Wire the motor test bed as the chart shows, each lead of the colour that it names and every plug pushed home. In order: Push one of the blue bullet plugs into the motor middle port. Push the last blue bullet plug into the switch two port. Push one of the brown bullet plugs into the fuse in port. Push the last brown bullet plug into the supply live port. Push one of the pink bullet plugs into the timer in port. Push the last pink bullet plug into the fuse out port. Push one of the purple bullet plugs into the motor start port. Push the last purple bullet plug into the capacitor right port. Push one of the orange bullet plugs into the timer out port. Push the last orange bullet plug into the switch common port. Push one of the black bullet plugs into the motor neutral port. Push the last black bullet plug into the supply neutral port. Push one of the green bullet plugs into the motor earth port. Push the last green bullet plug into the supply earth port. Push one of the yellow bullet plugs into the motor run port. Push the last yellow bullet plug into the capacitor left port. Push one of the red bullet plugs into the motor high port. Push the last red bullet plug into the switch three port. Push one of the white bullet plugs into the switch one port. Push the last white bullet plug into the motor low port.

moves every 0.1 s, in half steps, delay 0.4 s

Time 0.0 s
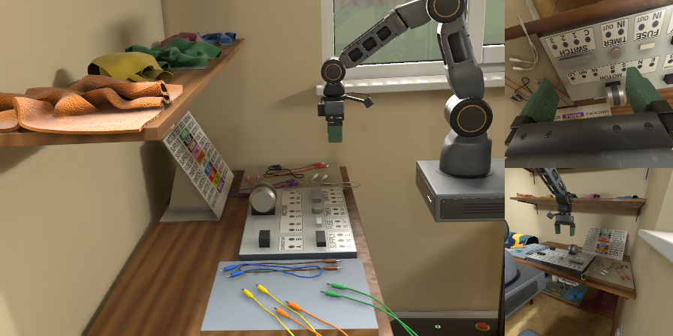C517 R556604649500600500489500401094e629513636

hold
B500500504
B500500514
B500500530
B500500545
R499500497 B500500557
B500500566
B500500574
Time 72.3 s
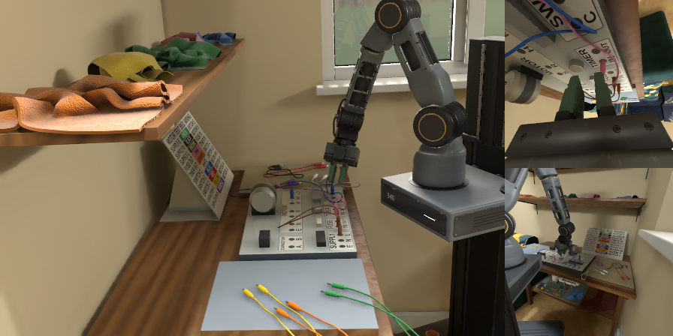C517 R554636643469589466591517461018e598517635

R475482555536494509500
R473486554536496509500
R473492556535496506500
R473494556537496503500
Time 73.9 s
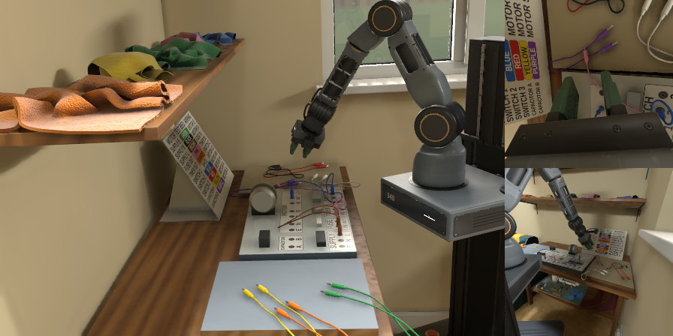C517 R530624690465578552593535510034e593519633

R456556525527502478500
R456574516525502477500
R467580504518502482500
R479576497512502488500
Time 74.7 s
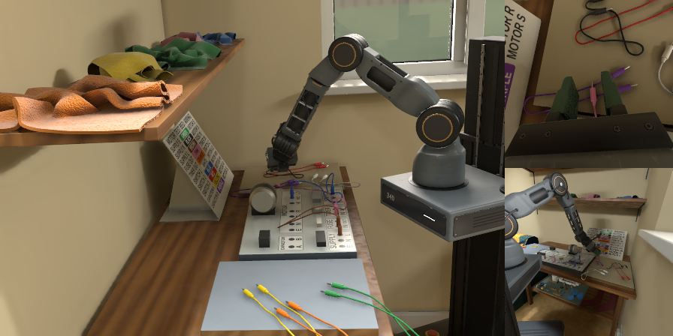C517 R514642702487560579599502515034e566542641

hold
hold
R501506494498502499483
R502514492497506501500
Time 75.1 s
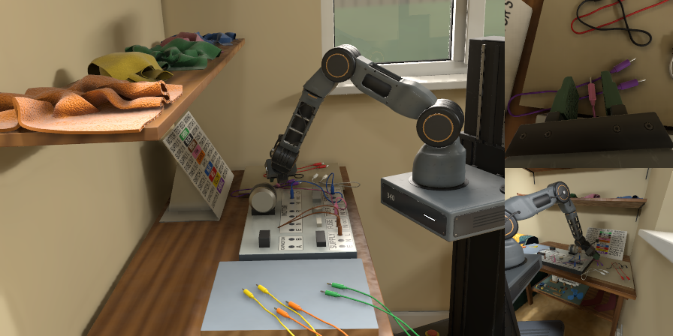C517 R513649702488559580599500515034e561549642

R501518494
R501518498500502500500
R501516498
R501512498
R500508500
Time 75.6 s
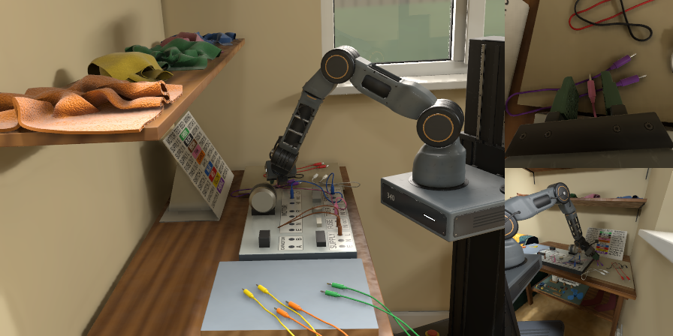C517 R514651701490560579599501512034e561549641

hold
hold
R500498500500500500483
hold
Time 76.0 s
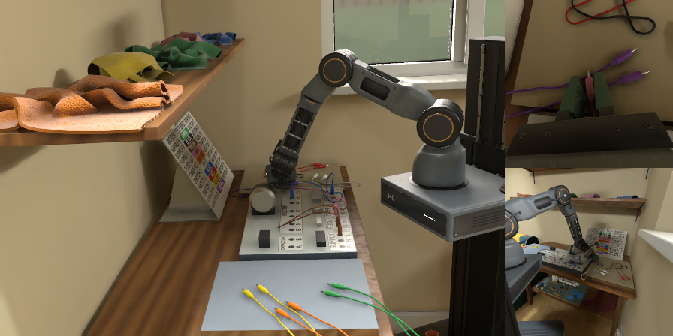C517 R514654700490560579599500512017e559552642

hold
hold
hold
hold
hold
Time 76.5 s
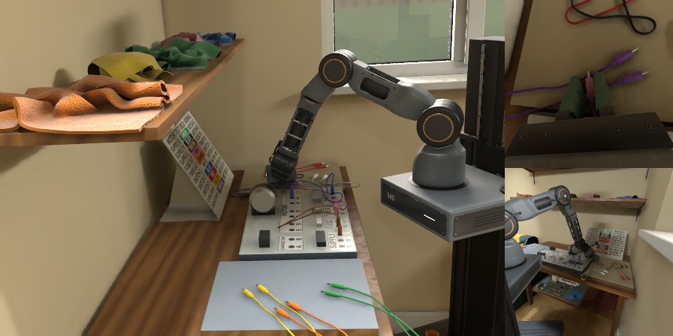C517 R514654700490560579599500512017e559552642

hold
R499480502
R500456504501500498500
R505424509498500495500
R510404507494498490500
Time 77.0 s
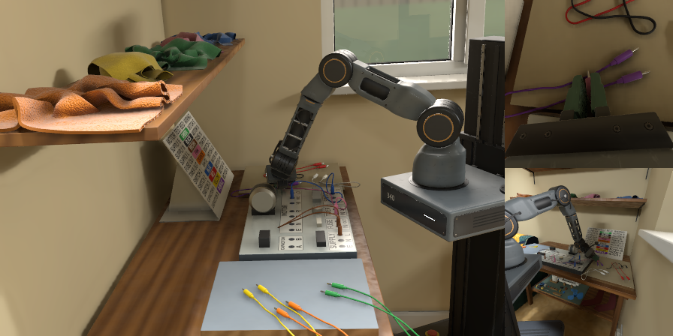C517 R514654700490560579599500512009e559552642

R517400493485496486500
R523414471479492483500
R525434450474490480500
R529458432469490480500
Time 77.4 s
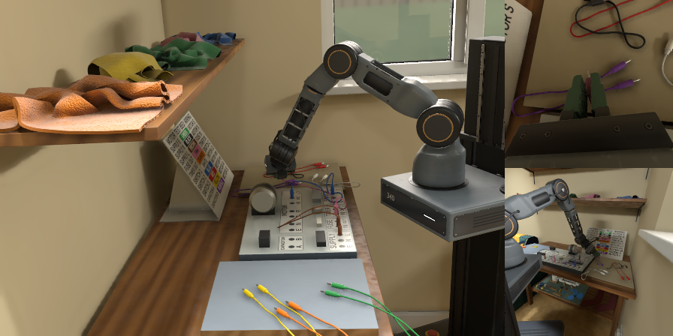C517 R514643702491561579599498512009e562546641

R530474421466490479500
R530484417465490480500
R532490413465488480500
R532494413467488481500
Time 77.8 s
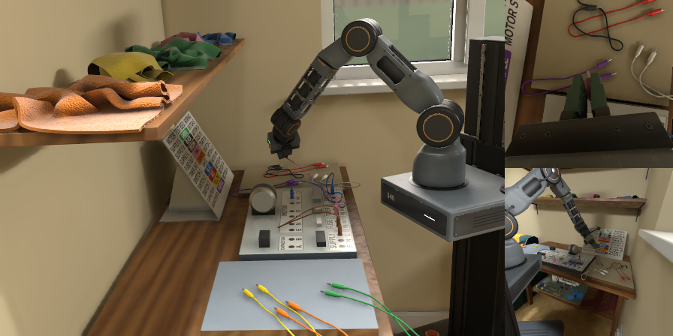C517 R519626694495574568597488519009e574531636

R533494411466488483500
R532496413464488482500
R534498414464488482500
R533500416464490482500
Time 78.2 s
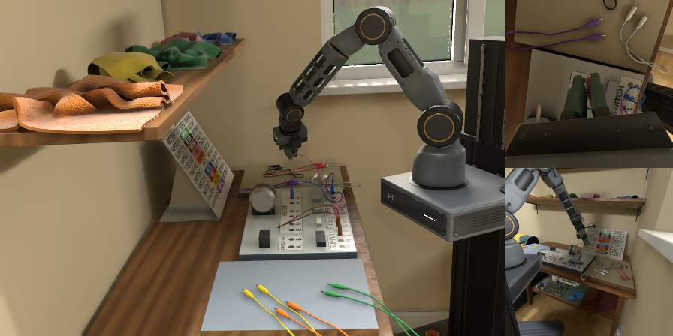C517 R525623677501588548593482531009e582524630

R533500416464490482500
R533500416463488484500
R534500418463488484500
R534502418463488484500
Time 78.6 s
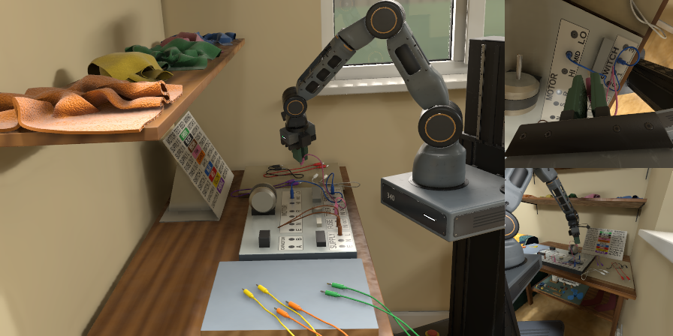C517 R532622659509596526588480544009e588520625

R533508420463488484500
R532512422463488484500
R533516425463488484500
R532522427465490485500
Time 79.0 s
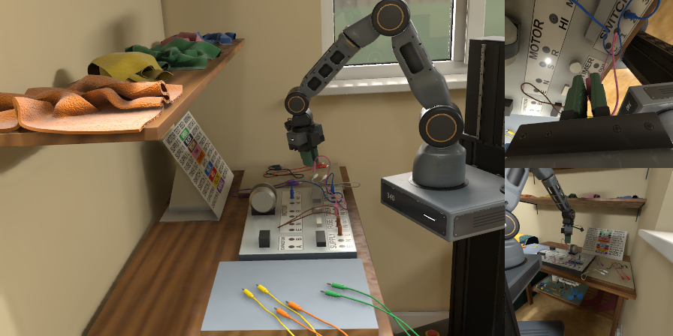C517 R538622642518598502582484555009e591518623

R534536427465490485500
R531548433467490486500
R520566454476492490500
R509574478487496496500
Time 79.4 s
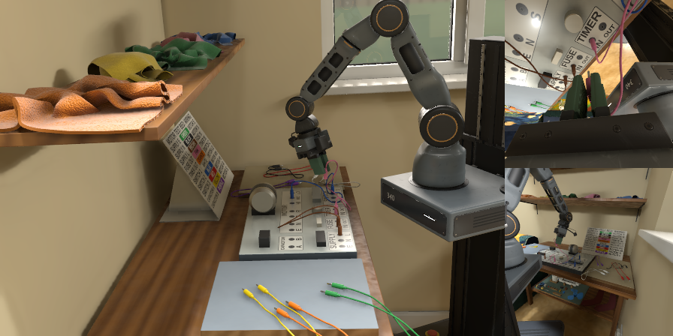C517 R545624626529594480575491566009e589518622

R503564495
R502544501498500499500
R502520501
hold
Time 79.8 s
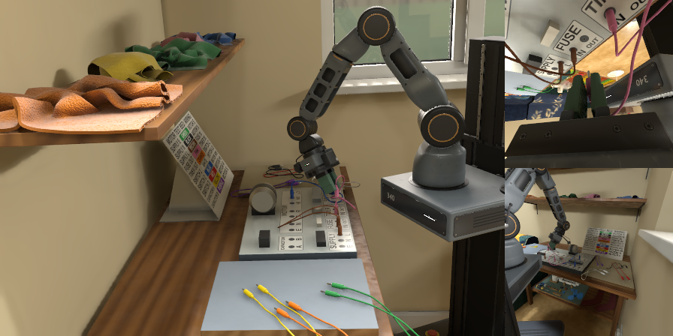C517 R550636614538585464570499571009e581523622

hold
R501512503504500504500
R497524505509500509500
R498524504
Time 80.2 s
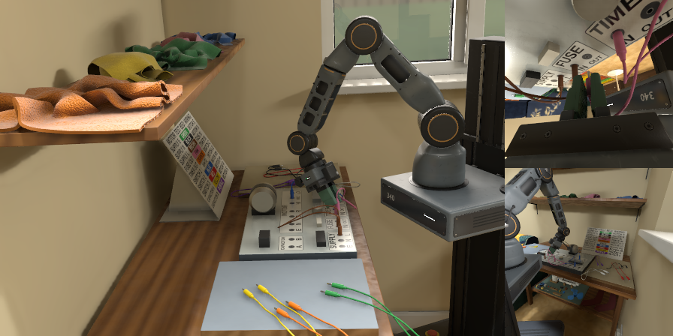C517 R550643614538585463570500572009e573529624

R499518502503500504500
R500510500
hold
hold
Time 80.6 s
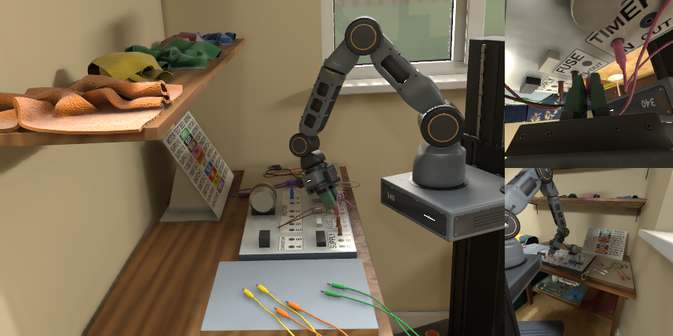C517 R550646615535587466570500572009e573529623

R500500500
R500502500
R500506500
R500508500
R500508500
R500508500
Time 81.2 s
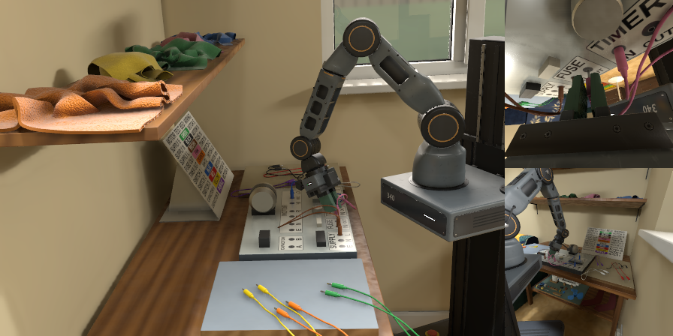C517 R550648615534588466570500572009e572530623

R502508501
hold
hold
hold
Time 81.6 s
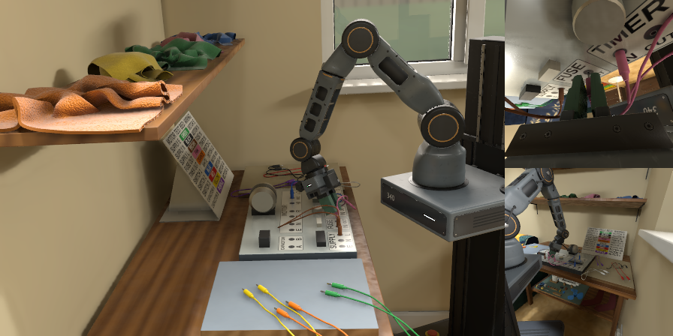C517 R549649615534588466570501572009e571531624

hold
R500506500
R500510500
R500516500
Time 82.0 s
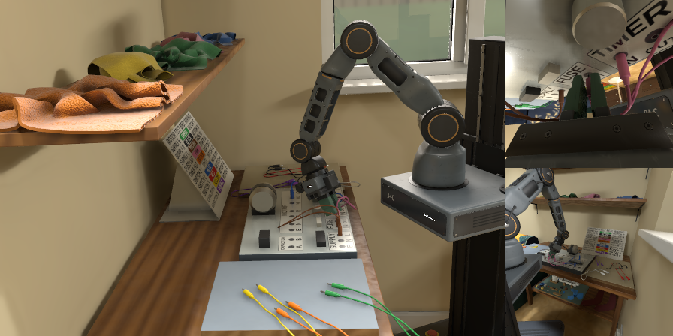C517 R550650615534588466570501571009e570531624

R502520501
R502520501
hold
hold
R500504500
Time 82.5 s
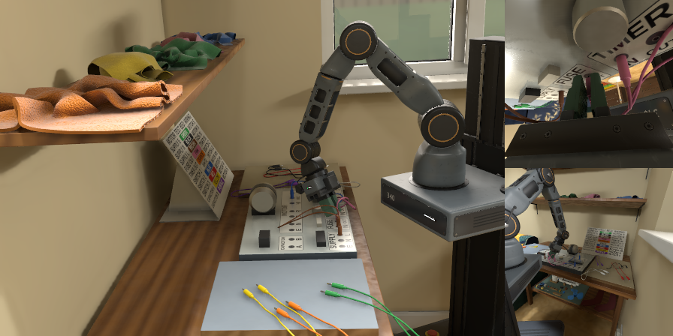C517 R549651615535587465570501572009e569532624

R500502500502500501510
R500500500502500501508
hold
hold
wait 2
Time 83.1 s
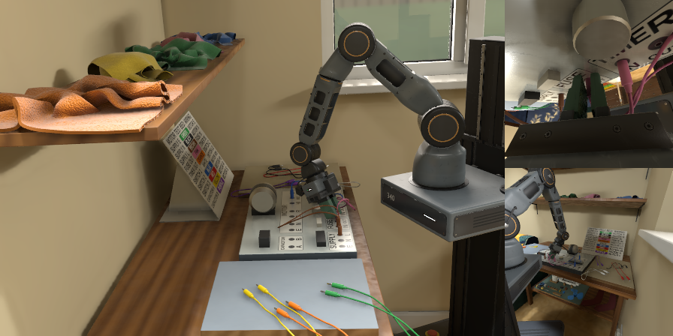C517 R550652615535587465570501571009e568533624

R499496502
R492482507
R482462514
R471442532507506499500
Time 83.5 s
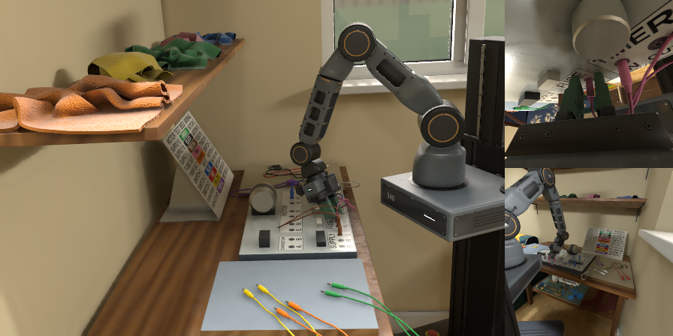C517 R550652615534588466570500571017e569533624

R463430553517514497500
R465436565525522495500
R469450572528526494500
R473462573530526493500
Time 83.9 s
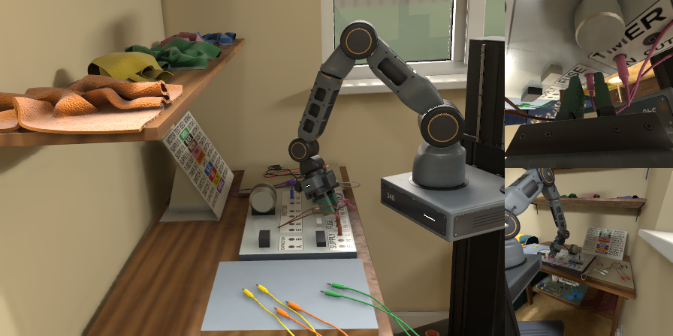C517 R548649616534588466570500571017e571531624

R475468573530526493500
R479472570529526494500
R479476570531526495516
R479482570531526495500
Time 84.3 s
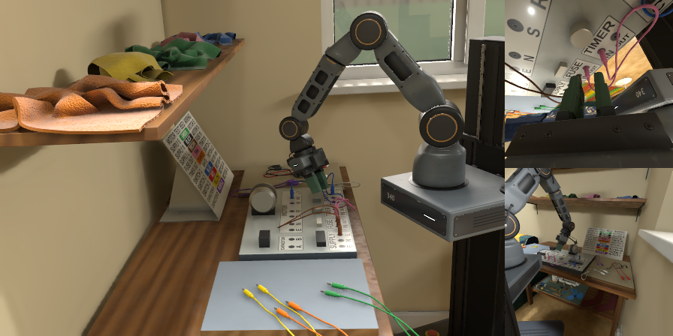C517 R541636629533591475579488560017e577526626

R482486569532526494500
R484490568530524493500
R483492570531524495500
R482494567531526495500
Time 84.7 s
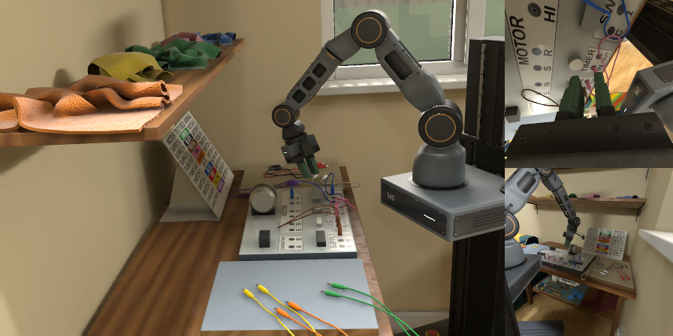C517 R537629644533594489588474540017e579526628

R483494565531526495500
R485494566531526495500
R487496567531524495500
R488496565531524495500
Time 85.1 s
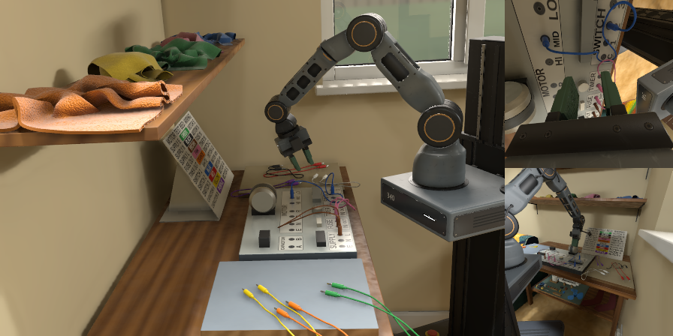C517 R533627658537593503592463516033e576528632

R488498565531524495500
R489500564531524495500
R490502562531524495500
R490504562532526498500
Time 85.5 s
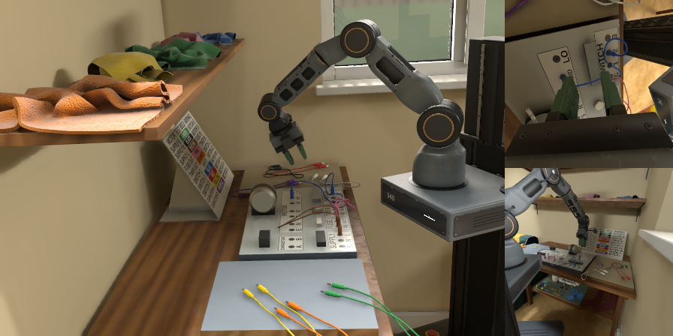C517 R530625672542590516591460490033e572533636

R491506563532526498500
R493510559530524497500
R494512557531524495500
R493514555533524496500
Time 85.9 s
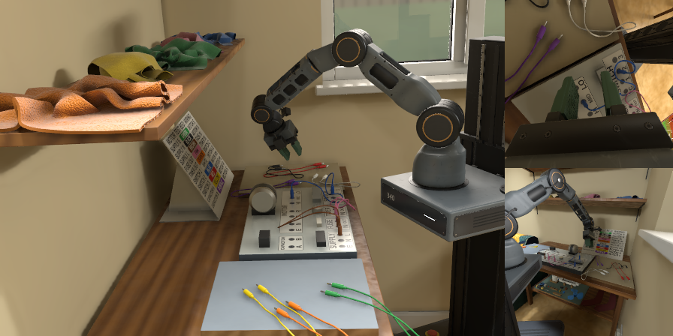C517 R528625686549583527585461465033e568539640

R494518553533524496500
R496522549532522498500
R498528546532522498500
R497538537532524498500
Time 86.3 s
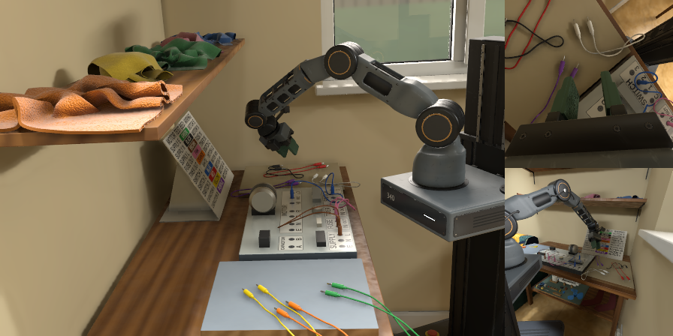C517 R526627698556575535576470442033e563549645

R498552526530522497500
R498564513526518497500
R499572502521516497500
R500560496
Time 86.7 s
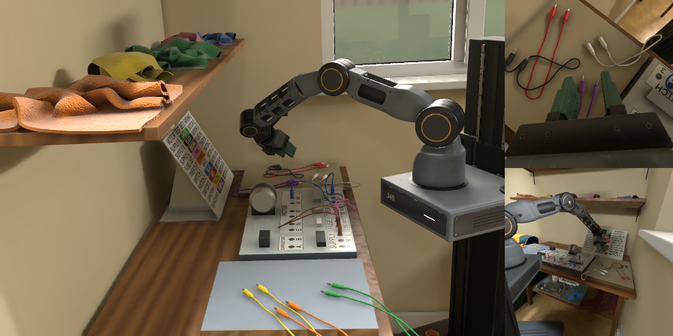C517 R526631709564565541563485424033e558561650

R501542494
R500520496
R498508499500500500500
hold
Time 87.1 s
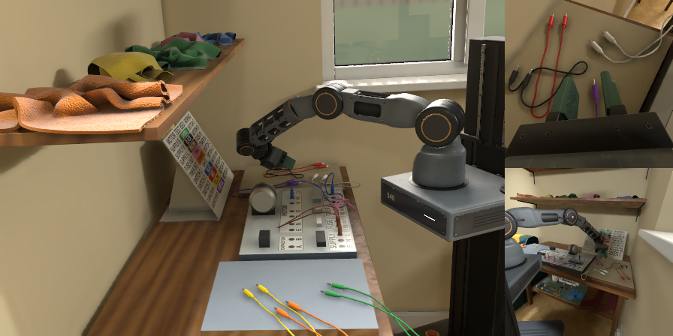C517 R525644712572555542551499414033e555580652

R500500500
R501502498500500500483
R503508499
R506516501
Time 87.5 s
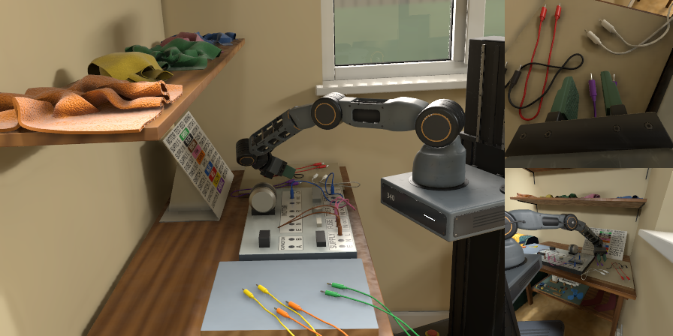C517 R525650711573554542550500413033e554585652

R506520501
R503520499
R500516500
R500514500
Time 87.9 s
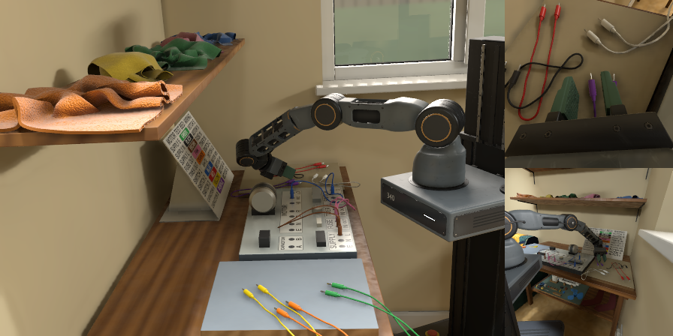C517 R525650711573554542550500413033e554585652

hold
hold
R500502500499500502483
hold
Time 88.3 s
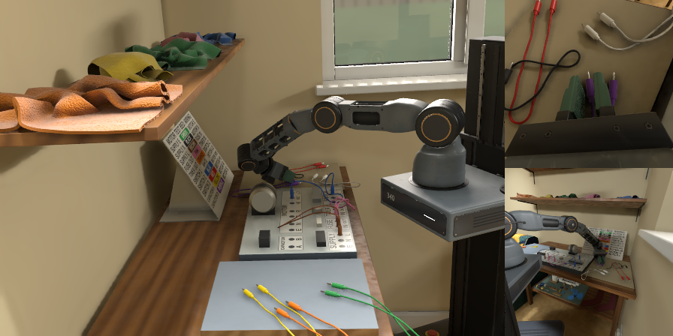C517 R526654711573554542550500413016e554588652

hold
hold
hold
hold
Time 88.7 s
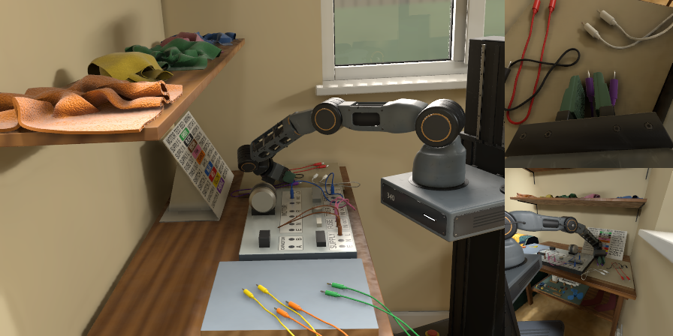C517 R526655711573555542550500413016e554588652

R501474503
R499444506502498501500
R495414511504496511500
R488402510504496520500
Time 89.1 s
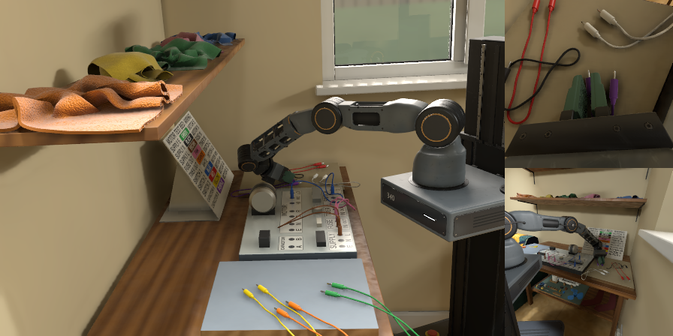C517 R526655711572555542550500413009e554588652

R483398507503496530500
R481402506503494535500
R481408502504494538500
R482416500503494539500
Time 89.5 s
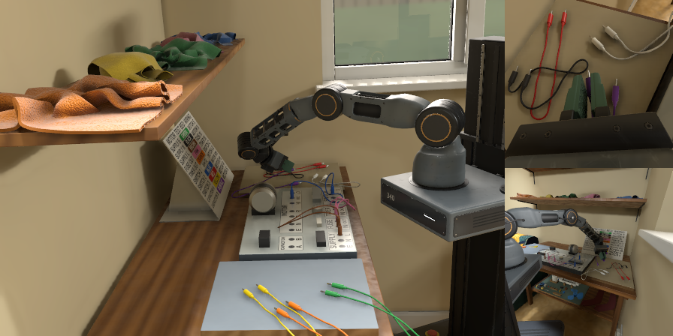C517 R525642713569558544552504414009e555578652

R483424494504492538500
R485430490502492537500
R486438484501494538500
R489450477501494538500
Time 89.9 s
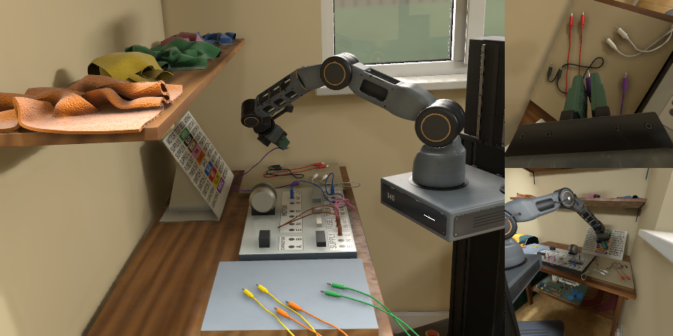C517 R522623714550571548552520417009e561555650

R491468460501494538500
R494488444498494539500
R498510428495492538500
R502524414493492537500
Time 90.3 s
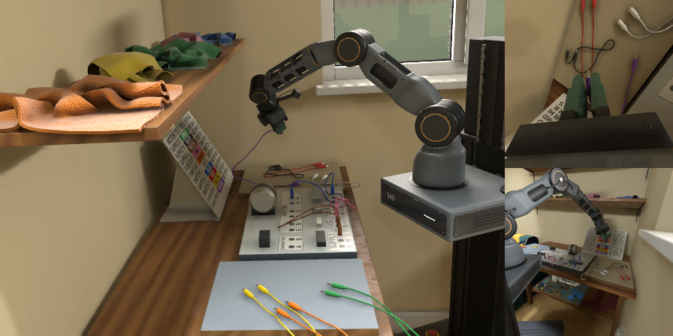C517 R519609711527581552549535420009e571539645

R505534404490492538500
R507538401489492537500
R510542398485492535500
R509542395481492533500
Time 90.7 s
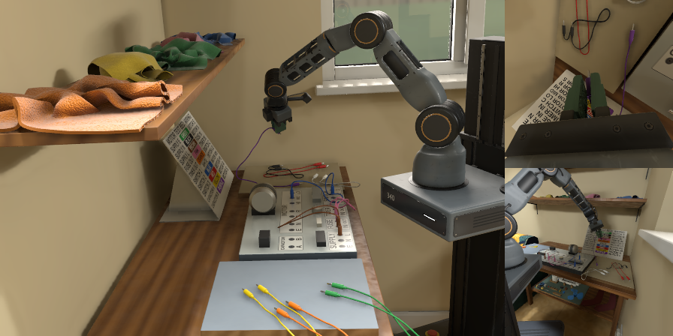C517 R517608699501585552541547422009e581527637

R510542394478490531500
R511538396475490528500
R512536399472488524500
R509530409472488520500
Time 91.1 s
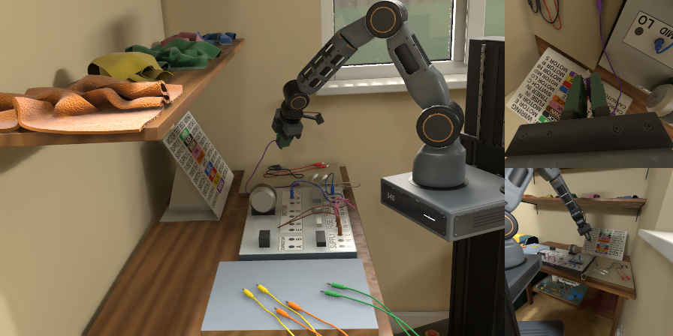C517 R519616678475586544533551420009e589519629

R504520433478492514500
R502514459485494508500
R503512472487496503500
R503510475488496501500
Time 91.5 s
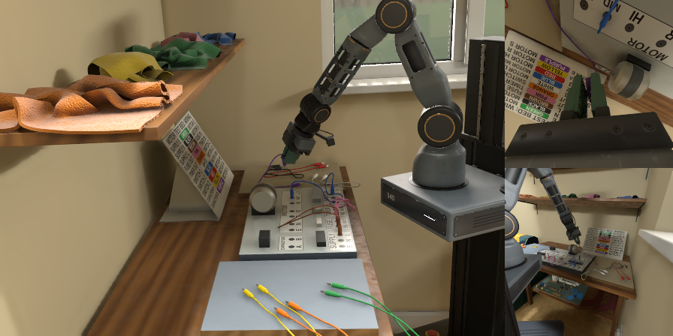C517 R521623656455585526530542414009e594516624

R503506477488496501500e500500500
R502504479490496502500
R503506470487496503500
R503502453479492505500
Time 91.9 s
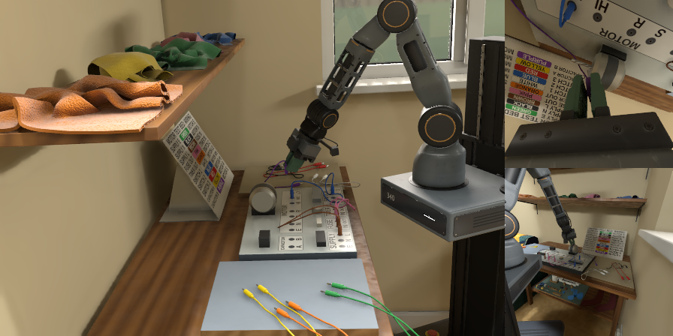C517 R521626648450585515530534411009e595516623

R504514437470488503500
R506520429464486500500
R506530434463486497500
R503550457473490496500
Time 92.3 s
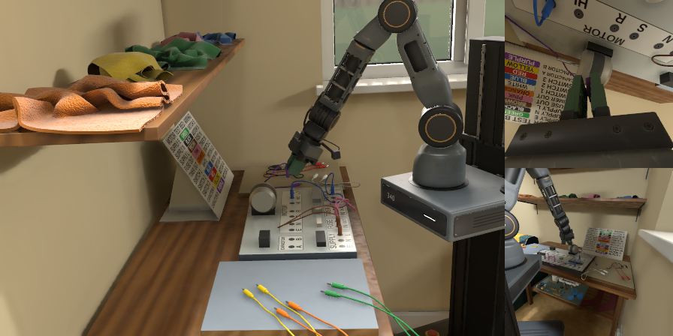C517 R522627642448585506533527410009e595516623

R502566479482494496500
R501560494493496496500
R502542501
R501520503
